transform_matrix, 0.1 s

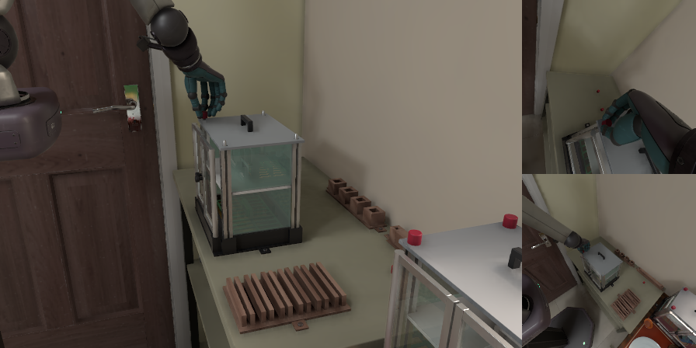R 464 198 263, 3 3 -100, 71 71 4, 8, tips 15 35 124, 21 57 125, 4 58 126, -13 52 122, -27 54 109. Base. Camera 282 -883 506, 27 90 -35, 96 -30 -1
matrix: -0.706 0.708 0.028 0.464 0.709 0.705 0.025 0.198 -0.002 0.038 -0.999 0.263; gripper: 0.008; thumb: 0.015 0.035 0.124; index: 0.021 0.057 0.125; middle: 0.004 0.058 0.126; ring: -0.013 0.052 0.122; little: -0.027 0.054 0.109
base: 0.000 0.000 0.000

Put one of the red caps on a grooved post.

matrix: -0.705 0.708 0.028 0.463 0.709 0.705 0.025 0.197 -0.002 0.038 -0.999 0.258; gripper: 0.000; thumb: 0.016 0.051 0.118; index: 0.020 0.048 0.122; middle: 0.005 0.051 0.123
